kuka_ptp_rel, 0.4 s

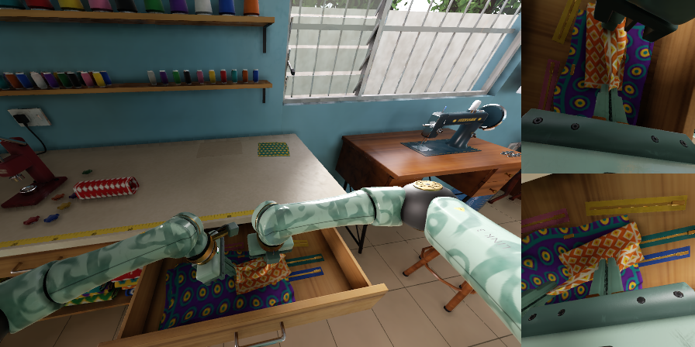R joints 93 28 -99 109 92 -95 114, 493 -85 85, 19 0 -98, 0 -100 0, 2. L joints 74 31 -79 106 94 -80 4, 473 23 83, 1 -43 -90, -100 -1 0, 2. Torso joints 197. Base. Head -10 35. Camera 219 -15 587, 81 -14 -57, -17 -98 0

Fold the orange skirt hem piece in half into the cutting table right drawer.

R: PTP_REL {A1 4.10, A2 -0.70, A3 2.51, A4 -4.17, A5 6.41, A6 -1.76, A7 -4.18}
R: GRIP(2.5)
L: PTP_REL {A1 4.89, A2 -1.61, A3 1.82, A4 -4.85, A5 7.05, A6 -3.12, A7 -2.22}
L: GRIP(0.0)
